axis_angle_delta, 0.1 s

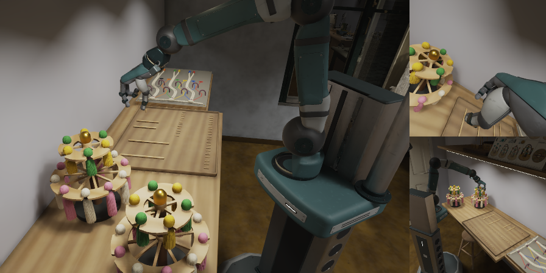R 456 -330 292, 0 0 -100, 74 -67 0, 23, tips 15 20 124, 15 73 125, 6 44 74. Base. Camera 619 462 658, -40 -76 -51, -90 43 6

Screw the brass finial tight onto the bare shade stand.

position: -5.4 -1.8 -0.3; rotation: -0.09 0.04 -1.00 5.2; gripper: 2.3; thumb: 0.0 0.0 0.0; index: 0.0 0.0 0.0; middle: 0.0 0.0 0.0
base: 0.0 0.0 0.0
